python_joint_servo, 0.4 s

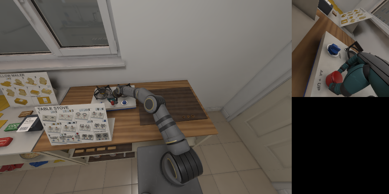R joints -13 70 38 53 -12 29 -38, 565 388 90, 3 7 -100, 43 90 8, 15, tips 13 20 104, 13 57 105, 5 38 53. Torso joints 584. Base. Head -6 49. Camera 18 152 754, 66 -7 -75, -10 -100 0
arm.servo_j([-0.229, 1.228, 0.656, 0.932, -0.214, 0.514, -0.665])
arm.gripper.move(0.015)
arm.move_thumb(0.013, 0.020, 0.104)
arm.move_index(0.013, 0.057, 0.105)
arm.move_middle(0.005, 0.038, 0.053)
torso.move(0.584)
base.move(0.000, 0.000, 0.000)
head.move(-0.099, 0.851)

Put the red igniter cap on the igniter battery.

arm.servo_j([-0.229, 1.228, 0.656, 0.934, -0.214, 0.512, -0.665])
arm.gripper.move(0.020)
arm.move_thumb(0.013, 0.017, 0.104)
arm.move_index(0.013, 0.061, 0.105)
arm.move_middle(0.005, 0.037, 0.056)
